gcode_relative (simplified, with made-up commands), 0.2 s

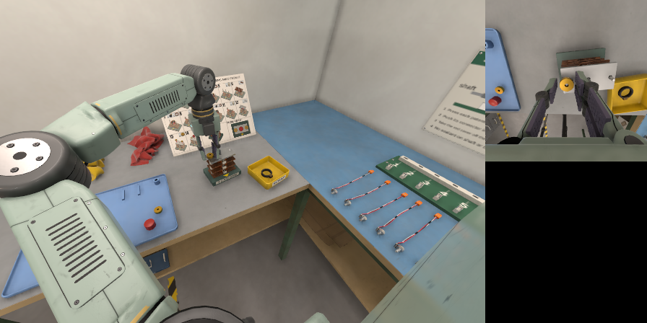R 721 -204 922, 0 0 -100, -8 -100 0, 31. Base. Camera 228 -44 1319, 65 -39 -65, -52 -86 0

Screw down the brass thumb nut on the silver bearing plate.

G91 G1 X-0.9 Y-0.5 Z0.4 A0.0 B0.0 C25.7 S31.3
